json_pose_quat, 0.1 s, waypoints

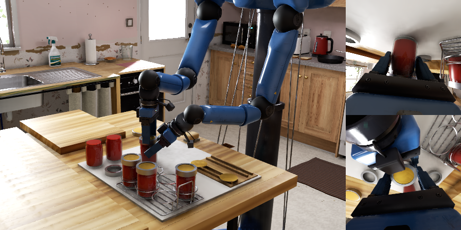R 597 0 117, 0 0 -100, 82 58 0, 69. L 595 2 64, 51 -53 -68, 72 69 0, 66. Base. Camera 1488 1167 669, -62 -72 -30, -76 65 1
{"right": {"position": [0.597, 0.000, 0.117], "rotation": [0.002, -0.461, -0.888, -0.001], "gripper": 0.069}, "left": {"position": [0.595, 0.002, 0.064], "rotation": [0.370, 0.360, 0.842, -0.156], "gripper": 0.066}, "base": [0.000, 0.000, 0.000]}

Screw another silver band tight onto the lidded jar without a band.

{"right": {"position": [0.596, 0.000, 0.119], "rotation": [0.001, -0.467, -0.884, 0.000], "gripper": 0.079}, "left": {"position": [0.595, 0.002, 0.063], "rotation": [0.368, 0.348, 0.849, -0.150], "gripper": 0.076}}
